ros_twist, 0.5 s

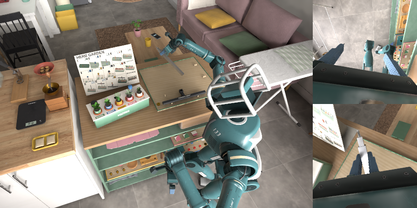R 394 -691 228, 58 -33 -75, -50 -87 0, 17. L 340 249 179, 0 0 -100, 0 -100 0, 110. Base. Camera 384 665 1174, 3 -66 -75, -100 -3 -2

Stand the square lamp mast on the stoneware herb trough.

right_twist: {linear: {x: 0.235, y: 0.150, z: 0.104}, angular: {x: -0.20, y: -0.64, z: 0.74}}
right_gripper: {position: 0.000}
left_twist: {linear: {x: 0.000, y: 0.000, z: 0.000}, angular: {x: 0.00, y: 0.00, z: 0.00}}
left_gripper: {position: 0.110}
cmd_vel: {linear: {x: 0.000, y: 0.000}, angular: {z: 0.000}}
